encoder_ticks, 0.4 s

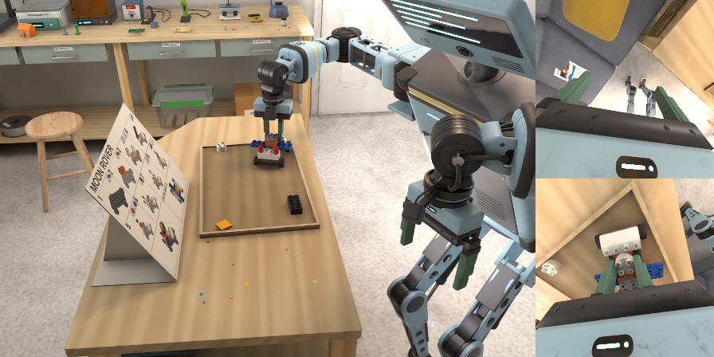R joints 111 98 -86 115 -90 86 -31, 351 -524 897, 0 0 -100, -75 66 0, 30. L joints -16 134 56 99 120 -88 43, 497 283 1080, 0 0 -100, 0 -100 0, 110. Torso joints 388. Camera 1013 703 1628, -39 -75 -54, -88 47 -2
3307,3168,1073,3360,1022,3030,1690,30,1865,3574,2687,3171,3412,1050,2537,110,388

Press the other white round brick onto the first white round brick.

3306,3168,1073,3360,1022,3030,1690,45,1865,3574,2687,3171,3411,1051,2537,110,388
